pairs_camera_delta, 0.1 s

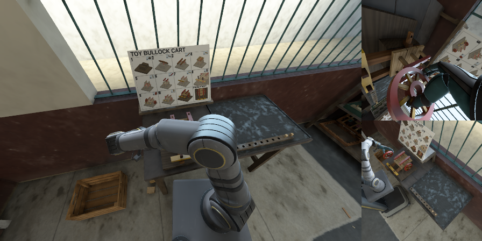R -46 54 541, 96 12 26, -16 -50 85, 68, tips 13 2 104, 18 83 105, 4 82 105. Base. Camera 1448, 0 -65 -76

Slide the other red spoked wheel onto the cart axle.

position x=-62 y=+20 z=+21 rotation rx=-3.5 ry=+1.6 rz=-6.7 grip=-15 thumb thumb_x=+0 thumb_y=+16 thumb_z=-1 index index_x=+0 index_y=-12 index_z=+2 middle middle_x=+0 middle_y=-5 middle_z=+0 | base forward=+0 left=+0 turn_left=+0.0
